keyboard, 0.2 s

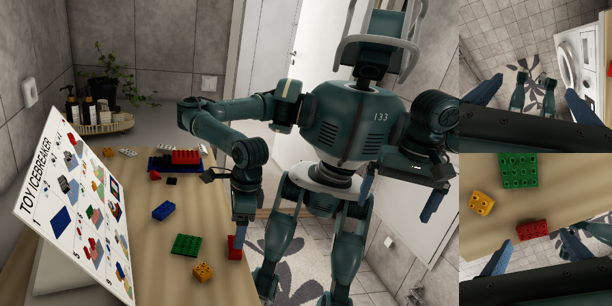R 76 488 562, 0 100 1, -4 -1 100, 82. L 376 339 501, 0 100 0, -95 0 31, 110. Base. Camera 562, 5 45 89, 99 -12 0

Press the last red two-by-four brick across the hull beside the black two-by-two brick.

R> d1 f2 s1
